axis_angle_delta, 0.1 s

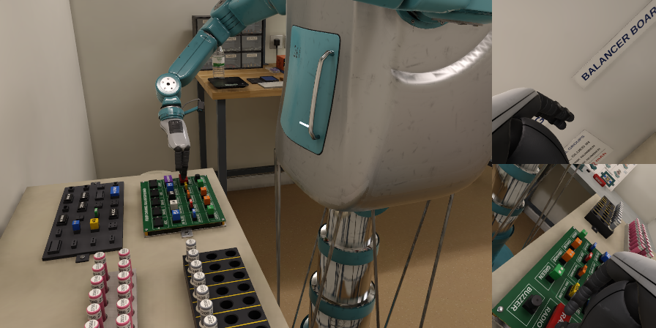R 311 -317 44, 0 0 -100, 1 100 0, 4, tips 16 33 124, 16 59 125, 6 44 74. L 515 -35 506, 0 0 -100, -100 0 0, 96, tips 15 12 123, 21 -106 124, 4 -106 125. Base. Camera 397 654 476, -23 -89 -39, -97 25 0

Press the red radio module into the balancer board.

right position: -0.3 -0.1 -1.4; rotation: 0.11 0.99 0.06 0.3; gripper: 0.0; thumb: 0.2 2.4 -0.8; index: 0.4 -2.0 -0.8; middle: 0.0 0.0 -0.3
left position: 0.1 -0.1 0.0; rotation: 0.43 -0.90 -0.09 0.1
base: 0.0 0.0 0.0
